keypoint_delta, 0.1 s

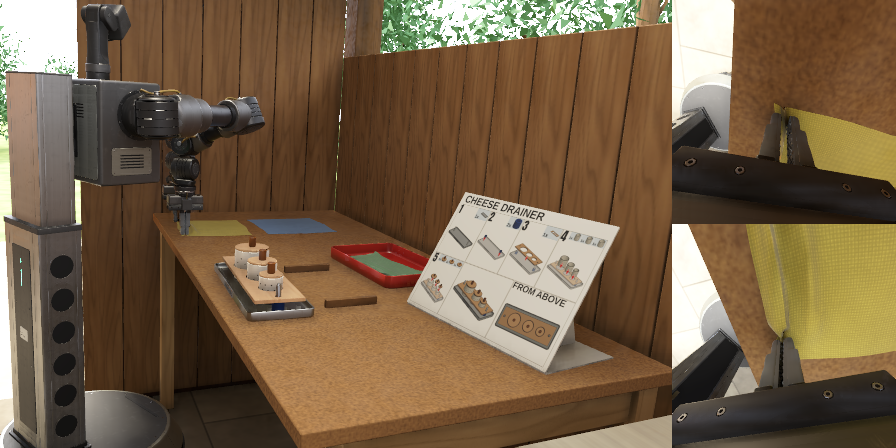R -476 445 1988, 0 100 0, 92 0 39, 2. L -547 445 2185, 0 100 0, 92 0 38, 9. Base. Camera 458, 1 19 98, 100 -6 0

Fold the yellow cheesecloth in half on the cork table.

R502503501505500500496500497 L501503501496500498505500502 B500500500
